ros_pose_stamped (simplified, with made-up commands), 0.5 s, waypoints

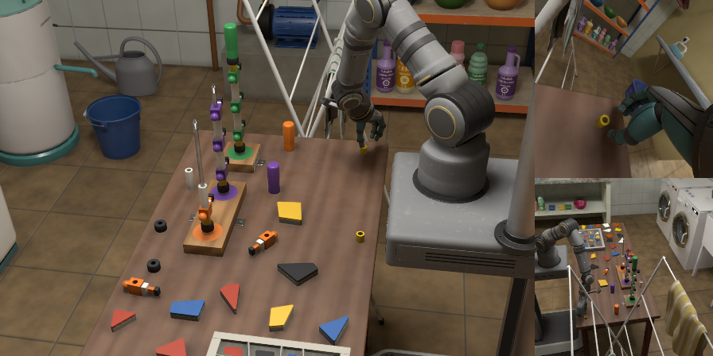R 246 -358 47, 4 -3 -100, -61 -79 0, 35, tips 12 16 105, 20 63 105, 6 63 105. Base. Camera 158 1237 1069, 18 -79 -58, -98 -19 -4
pose: {position: {x: 0.2460, y: -0.3578, z: 0.0470}, orientation: {x: 0.946, y: -0.322, z: 0.023, w: 0.007}}
gripper: {position: 0.0349}
thumb: {thumb_x: 0.0123, thumb_y: 0.0155, thumb_z: 0.1045}
index: {index_x: 0.0201, index_y: 0.0626, index_z: 0.1051}
middle: {middle_x: 0.0058, middle_y: 0.0634, middle_z: 0.1053}
base: {forward: 0.0000, left: 0.0000, turn_left: 0.000}

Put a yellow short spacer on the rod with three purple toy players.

pose: {position: {x: 0.2582, y: -0.3651, z: 0.0180}, orientation: {x: 0.948, y: -0.317, z: 0.023, w: 0.007}}
gripper: {position: 0.0350}
thumb: {thumb_x: 0.0127, thumb_y: 0.0163, thumb_z: 0.1048}
index: {index_x: 0.0201, index_y: 0.0621, index_z: 0.1051}
middle: {middle_x: 0.0057, middle_y: 0.0635, middle_z: 0.1052}
